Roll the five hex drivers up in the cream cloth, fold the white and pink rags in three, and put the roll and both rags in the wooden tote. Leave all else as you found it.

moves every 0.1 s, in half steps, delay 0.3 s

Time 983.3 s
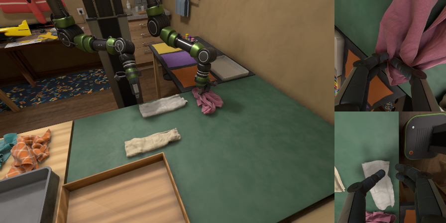C544 R453624409500600500465500594021t500480645i512519647m488519647e368564463 L551639431530590532440544434002t500509646i512490647m488490647e485561483

Lt500497499i500508499m500508499
Lt500486493i500511495m500511495
Lt500476486i500518490m500519490
Lt500468480i500524486m500524486
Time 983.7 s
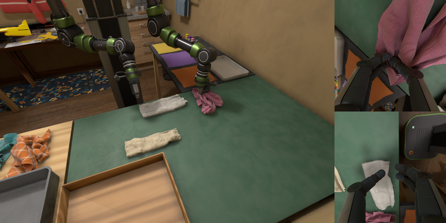C544 R453624409500600500465500594021t500480645i512519647m488519647e368564463 L551639431530590532440544434000t500507648i512494648m488493649e485561483

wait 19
L497494501
L497490501
L497484501
L499478502
L499470502497498503500
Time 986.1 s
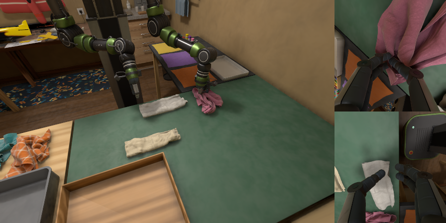C544 R453624409500600500465500594021t500480645i512519647m488519647e368564463 L551639431530590532440544434000t500505647i512494648m488494648e485561484

L501464503492494506500
L502458501486490510500
L504452501482486515500
L504448501479482516500
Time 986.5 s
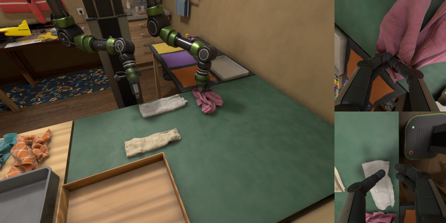C544 R453624409500600500465500594021t500480645i512519647m488519647e368564463 L551636431529590532439543433000t500505647i512494648m488494648e485561484

L504448501479482518500
L504454501482484515500
L502464501485488512500
L500476500
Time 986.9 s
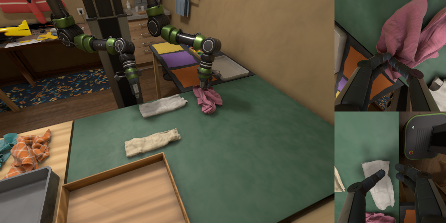C544 R453624409500600500465500594021t500480645i512519647m488519647e368564463 L552629430521594525442533426000t500505647i512494648m488494648e485561486

hold
hold
L499498502
hold
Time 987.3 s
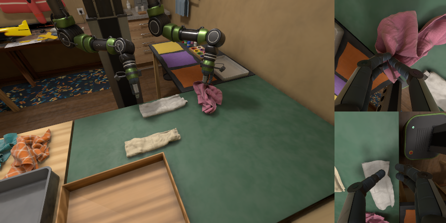C544 R453624409500600500465500594021t500480645i512519647m488519647e368564463 L552623430512598518446522419000t500505647i512494648m488494648e486561487

hold
hold
L497486497496496501500
L495474490490490503500
L494454481484484503500
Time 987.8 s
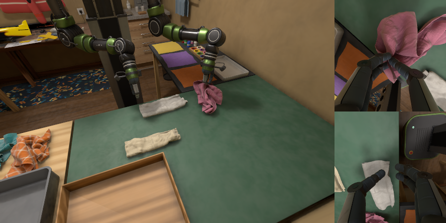C544 R453624409500600500465500594021t500480645i512519647m488519647e368564463 L553622430512598518446521419000t500505647i512494648m488494648e487561487

L492440474481480506500
L494430470477478505500
L492426468476476507500
L492426468475474506500
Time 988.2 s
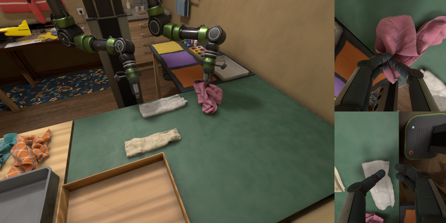C544 R453624409500600500465500594021t500480645i512519647m488519647e368564463 L552619429510599514449517415000t500505647i512494648m488494648e486562487

L492426468476474507500
L493426466476476507500
L493428461479476505500
L493428455480476502500
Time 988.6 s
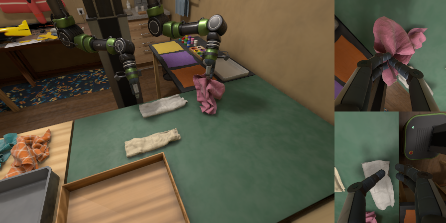C544 R453624409500600500465500594021t500480645i512519647m488519647e368564463 L551608423506600502461504408000t500505647i512494648m488494648e485562488

L491430448483476500500
L492428446484478498500
L492428444485478499500
L492430446485478499500
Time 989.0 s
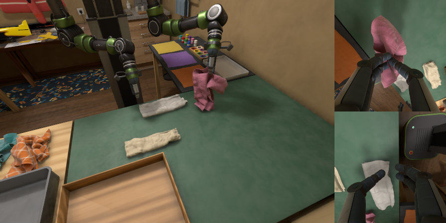C544 R453624409500600500465500594021t500480645i512519647m488519647e368564463 L551596417503600491474492404000t500505646i512494648m488494648e485562488

L492430446485478499500
L490430450485480499500
L490430452485482499500
L489430458485484499500
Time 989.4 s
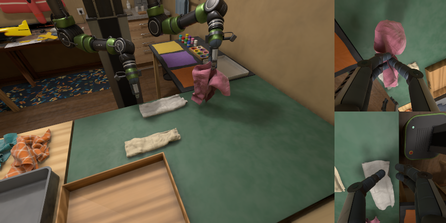C544 R453624409500600500465500594021t500480645i512519647m488519647e368564463 L550585407505598483487484402000t500505646i512494648m488494648e486561486

L488432462485488499500
L489432466485490499500
L488434468487490500500
L489442473490492499500
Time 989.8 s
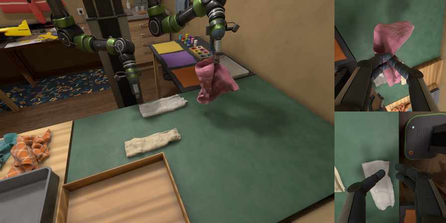C544 R453624409500600500465500594021t500480645i512519647m488519647e368564463 L549574399508597476497476403000t500505646i512494648m488494648e487560483

L490456480492494499500
L491472488
hold
L498494499498498499500
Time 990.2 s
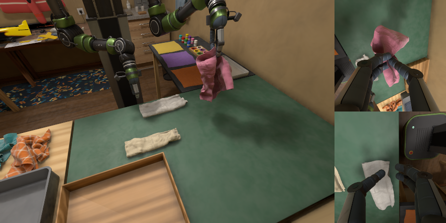C544 R453624409500600500465500594021t500480645i512519647m488519647e368564463 L547563393510595469503469405000t500505646i512494648m488494648e489559480

hold
L497498501
hold
hold
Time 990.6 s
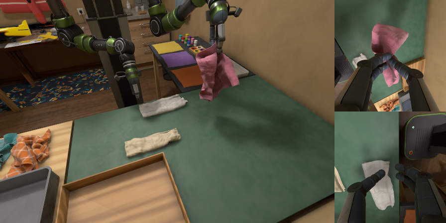C544 R453624409500600500465500594021t500480645i512519647m488519647e368564463 L547560391511594467504467406000t500505646i512494648m488494648e489559479

hold
hold
hold
hold
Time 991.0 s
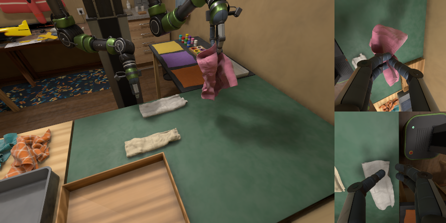C544 R453624409500600500465500594021t500480645i512519647m488519647e368564463 L547560391511594467505467406000t500505646i512494648m488494648e489559479

hold
hold
hold
hold
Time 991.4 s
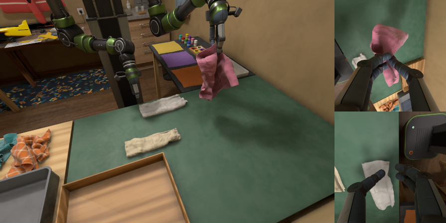C544 R453624409500600500465500594021t500480645i512519647m488519647e368564463 L547560391511594467505467406000t500505646i512494648m488494648e489559479

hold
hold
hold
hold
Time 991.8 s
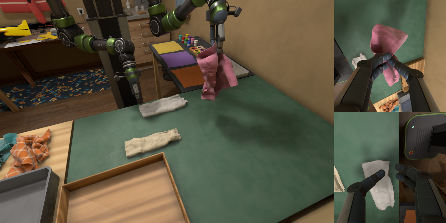C544 R453624409500600500465500594021t500480645i512519647m488519647e368564463 L547560391511594467505467406000t500505646i512494648m488494648e489559479

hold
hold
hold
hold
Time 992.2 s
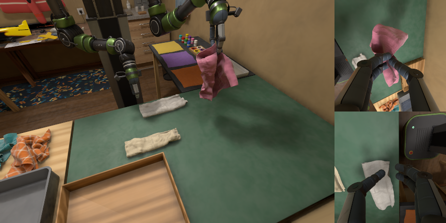C544 R453624409500600500465500594021t500480645i512519647m488519647e368564463 L547560391511594467505467406000t500505646i512494648m488494648e489559479

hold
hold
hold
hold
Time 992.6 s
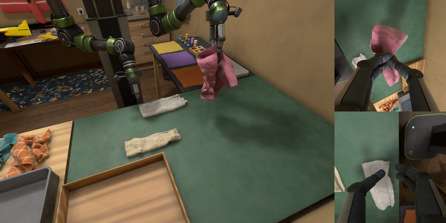C544 R453624409500600500465500594021t500480645i512519647m488519647e368564463 L547560391511594467505467406000t500505646i512494648m488494648e489559479

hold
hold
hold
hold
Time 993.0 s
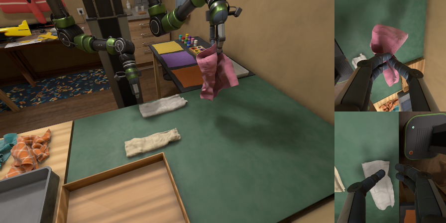C544 R453624409500600500465500594021t500480645i512519647m488519647e368564463 L547560391511594467505467406000t500505646i512494648m488494648e489559479

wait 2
B500498500
B500492500
B500481500
B500469500
B500459500
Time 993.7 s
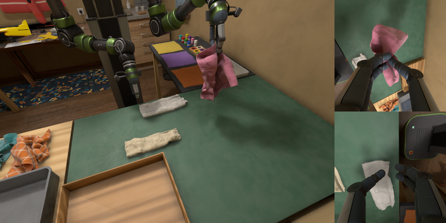C544 R453624409500600500465500594021t500480645i512519647m488519647e368564463 L546560391511594467505467406000t500505646i512494648m488494648e489559479

B500450500
B500443500
B500437500
B500434500
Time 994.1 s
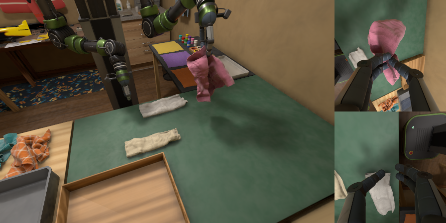C544 R440624405500600500465500594021t500480645i512519647m488519647e357564459 L533560386511594467505467406000t500505646i512494648m488494648e478559475

B500433500
B500433500
B500436499
B500440499
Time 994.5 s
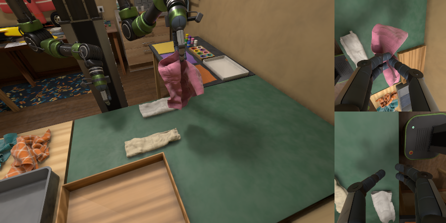C544 R414624396500600500465500594021t500480645i512519647m488519647e332564450 L507560377511594467504467406000t500505646i512494648m488494648e453559466

B500447500
B500454500
B500464500
B500475500
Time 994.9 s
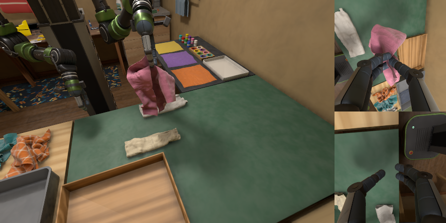C544 R388624387501600500465500594021t500480645i512519647m488519647e306564441 L481560368511594467504467406000t500505646i512494648m488494648e427559457

B500486500
hold
hold
hold
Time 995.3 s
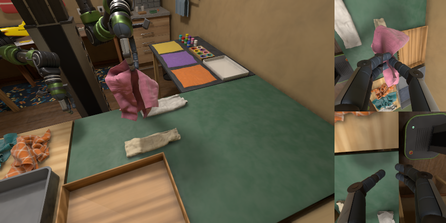C544 R374624382501600500465500594021t500480645i512519647m488519647e291564436 L467560364511594467504467406000t500505646i512494648m488494648e412559452

hold
hold
hold
hold
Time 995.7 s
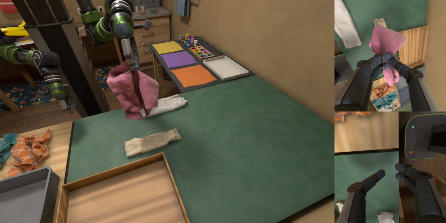C544 R375624382500600500465500594021t500480645i512519647m488519647e290564436 L469560364511594467504467406000t500505646i512494648m488494648e411559452

hold
hold
hold
hold
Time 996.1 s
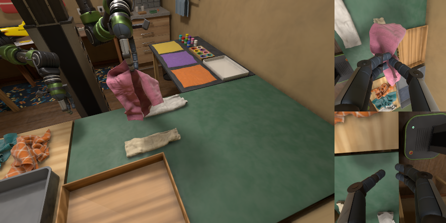C544 R374624382500600500465500594021t500480645i512519647m488519647e290564436 L468560364511594467504467406000t500505646i512494648m488494648e411559452

hold
hold
hold
hold
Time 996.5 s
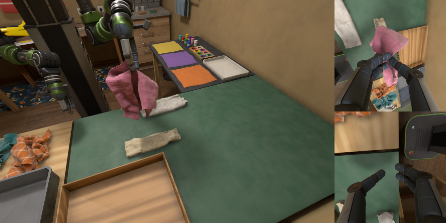C544 R375624382500600500465500594021t500480645i512519647m488519647e290564436 L468560364511594467504467406000t500505646i512494648m488494648e411559452

hold
hold
hold
hold
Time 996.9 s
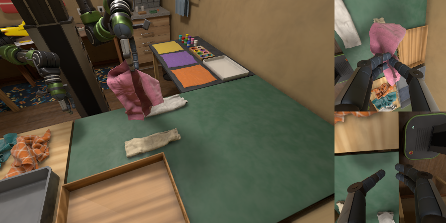C544 R375624382500600500465500594021t500480645i512519647m488519647e290564436 L468560364511594467504467406000t500505646i512494648m488494648e411559452

L496498499
R495496496 L486498486
R491494490 L471498468501502498500
R484490484 L450496442501506498500
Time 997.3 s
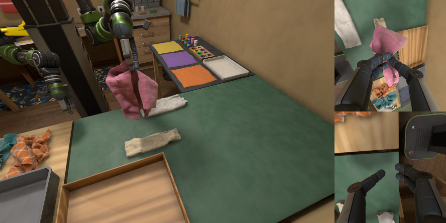C544 R375624382500600500465500594021t500480645i512519647m488519647e290564436 L468560364511594467504467406000t500505646i512494648m488494648e411559452

R478486477 L434496422501508498500
R475484474500502500500 L424496409501508498500
R476484472 L419496406501508496500
R474484472 L420498408501508496500
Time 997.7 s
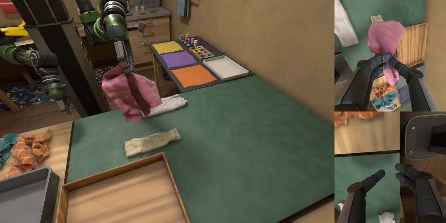C544 R373623380500600500465500594021t500480645i512519647m488519647e290564436 L464560358511594468503467406000t500505646i512494648m488494648e410559450

R476484472 L422504413
R476482472 L428508422499506497500
R476484472500502500500 L432514427499506497500
R474484472 L435516432499506497500
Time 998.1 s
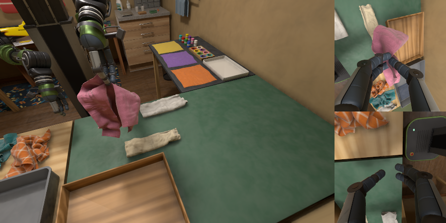C544 R370620376500600500466500594021t500480645i512519647m488519647e289564436 L451560342511594468498468405000t500505646i512494648m488494648e408557442

R476484472 L436520435501506498500
R476484472 L444524442
R476484472 L457532453500504500500
R476484472500502500500 L473542467
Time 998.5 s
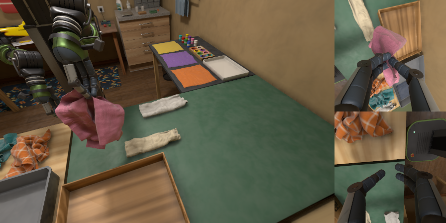C544 R366618371500600500467500594021t500480645i512519647m488519647e288564436 L440562330511594468494468405000t500505646i512494648m488494648e405555436

R476484472 L486550480502502501500
R476482472 L494556487
R476484472 L496558492504500501500
R476484472 L495558502504500501500
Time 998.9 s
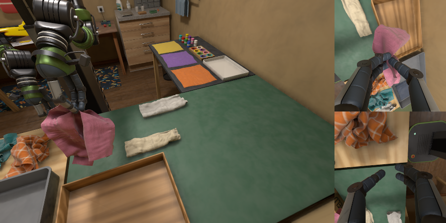C544 R362615366500600500467500594021t500480645i512519647m488519647e288564436 L434568322511594468492469405000t500505646i512494648m488494648e403553432

R476484472500502500500 L492554512504500501500
R480486478 L487552530504500501500
R484488484 L483550541506500502500
R491492490 L482548551506500502500
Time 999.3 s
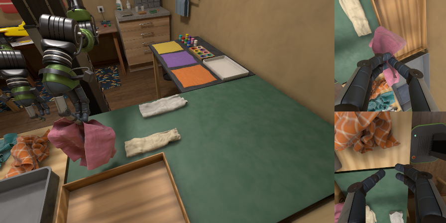C544 R358613361500600500467500595021t500480645i512519647m488519647e288564435 L433578321510595471492471405000t500505646i512494648m488494648e403554433

L481550555506500502500
L482550557506500502500
L482550557506500502500
L481550561508500503500
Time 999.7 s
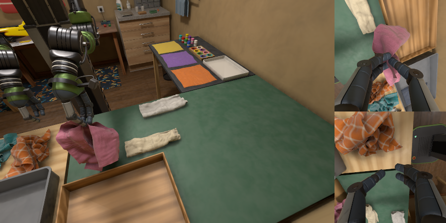C544 R356611358500600500468500595021t500480645i512519647m488519647e288564435 L431587327509596473493474404000t500505646i512494648m488494648e401556438

L478550562508500503500
L477550564508500503500
L477552566508500503500
L477552566508500503500
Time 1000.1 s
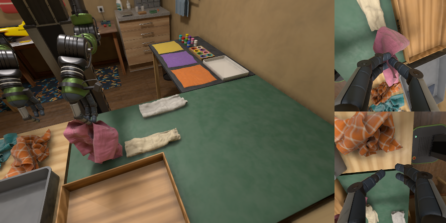C544 R356611358500600500468500595021t500480645i512519647m488519647e288564435 L428595336508597477493477403000t500505646i512494648m488494648e398560446

L477552566508500503500
L479550565508502503500
L480548563508502503500
L481548561508502503500
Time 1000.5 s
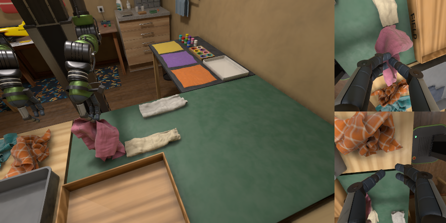C544 R356611358500600500468500595021t500480645i512519647m488519647e288564435 L424604347506598481493482402000t500505646i512494648m488494648e395562455

L479546560508504501500
L479544558508504501500
L479544558508504501500
L479544558508504503500
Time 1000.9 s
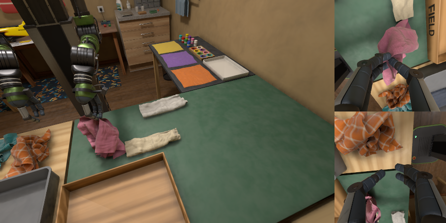C544 R356611358500600500468500595021t500480645i512519647m488519647e288564435 L421612357505599485493486401000t500505646i512494648m488494648e392564464

L482542557506504502500
L485536550506504502500
L488528540
L491518525504502501500
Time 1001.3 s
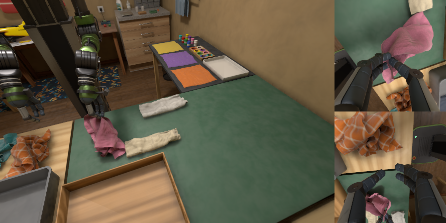C544 R356611358500600500468500595021t500480645i512519647m488519647e288564435 L417620367504599489490490401000t500505646i512494648m488494648e390564471

hold
hold
hold
hold
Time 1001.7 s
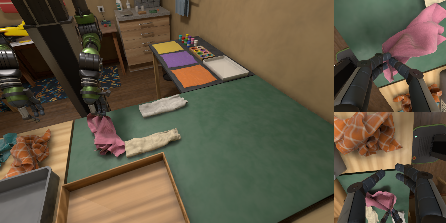C544 R356611358500600500468500595021t500480645i512519647m488519647e288564435 L416624373503600492489492401000t500505646i512494648m488494648e388564476

hold
hold
L499498502
R501498504 L501498503
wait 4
L493504508
